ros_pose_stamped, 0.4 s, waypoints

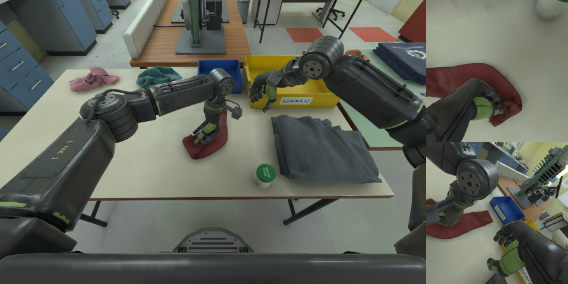R 524 -157 140, 0 1 -100, 86 50 1, 40, tips 15 19 124, 21 74 125, 4 74 125, -13 75 122, -28 77 109. L 448 53 28, -43 69 -58, -30 50 82, 0, tips 16 -42 126, 22 -57 126, 4 -53 126, -13 -48 121, -28 -50 109. Base. Head 0 54. Camera 96 -2 515, 59 0 -81, 0 -100 0
right_pose: {position: {x: 0.5245, y: -0.1572, z: 0.1402}, orientation: {x: -0.499, y: -0.867, z: -0.006, w: 0.003}}
right_gripper: {position: 0.0401}
right_thumb: {thumb_x: 0.0152, thumb_y: 0.0193, thumb_z: 0.1242}
right_index: {index_x: 0.0212, index_y: 0.0745, index_z: 0.1253}
right_middle: {middle_x: 0.0039, middle_y: 0.0743, middle_z: 0.1255}
right_ring: {ring_x: -0.0127, ring_y: 0.0749, ring_z: 0.1215}
right_little: {little_x: -0.0279, little_y: 0.0771, little_z: 0.1093}
left_pose: {position: {x: 0.4481, y: 0.0533, z: 0.0278}, orientation: {x: 0.240, y: -0.855, z: -0.441, w: 0.128}}
left_gripper: {position: 0.0000}
left_thumb: {thumb_x: 0.0161, thumb_y: -0.0417, thumb_z: 0.1259}
left_index: {index_x: 0.0220, index_y: -0.0566, index_z: 0.1259}
left_middle: {middle_x: 0.0036, middle_y: -0.0526, middle_z: 0.1263}
left_ring: {ring_x: -0.0128, ring_y: -0.0477, ring_z: 0.1214}
left_little: {little_x: -0.0277, little_y: -0.0495, little_z: 0.1093}
base: {forward: 0.0000, left: 0.0000, turn_left: 0.000}
head: {pan: 0.001, tilt: 0.943}

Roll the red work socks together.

right_pose: {position: {x: 0.5245, y: -0.1573, z: 0.1401}, orientation: {x: -0.499, y: -0.867, z: -0.006, w: 0.003}}
right_gripper: {position: 0.0404}
right_thumb: {thumb_x: 0.0153, thumb_y: 0.0191, thumb_z: 0.1242}
right_middle: {middle_x: 0.0039, middle_y: 0.0748, middle_z: 0.1254}
right_little: {little_x: -0.0278, little_y: 0.0773, little_z: 0.1093}
left_pose: {position: {x: 0.4479, y: 0.0536, z: 0.0280}, orientation: {x: 0.240, y: -0.855, z: -0.441, w: 0.128}}
left_gripper: {position: 0.0192}
left_thumb: {thumb_x: 0.0145, thumb_y: -0.0283, thumb_z: 0.1229}
left_index: {index_x: 0.0208, index_y: -0.0631, index_z: 0.1247}
left_middle: {middle_x: 0.0047, middle_y: -0.0651, middle_z: 0.1249}
left_ring: {ring_x: -0.0128, ring_y: -0.0625, ring_z: 0.1216}
left_little: {little_x: -0.0277, little_y: -0.0635, little_z: 0.1093}
